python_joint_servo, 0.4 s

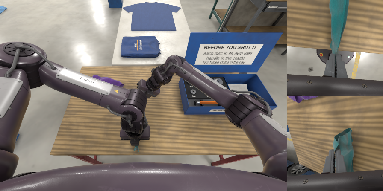R joints 53 21 -62 73 -68 -11 -56, 520 28 142, 0 53 -85, 0 -85 -53, 2. L joints 86 16 -113 119 -71 -15 11, 291 33 144, -1 0 -100, 0 -100 0, 2. Torso joints 911. Base. Head 0 56. Camera 128 1 749, 55 0 -83, 0 -100 0
right.servo_j([0.926, 0.368, -1.089, 1.274, -1.193, -0.190, -0.975])
right.gripper.move(0.002)
left.servo_j([1.502, 0.285, -1.969, 2.078, -1.232, -0.256, 0.192])
left.gripper.move(0.002)
torso.move(0.911)
base.move(0.000, 0.000, 0.000)
head.move(-0.001, 0.979)

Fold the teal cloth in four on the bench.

right.servo_j([0.947, 0.372, -1.143, 1.233, -1.222, -0.247, -0.980])
right.gripper.move(0.004)
left.servo_j([1.433, 0.170, -1.987, 1.947, -1.205, -0.284, 0.182])
left.gripper.move(0.004)
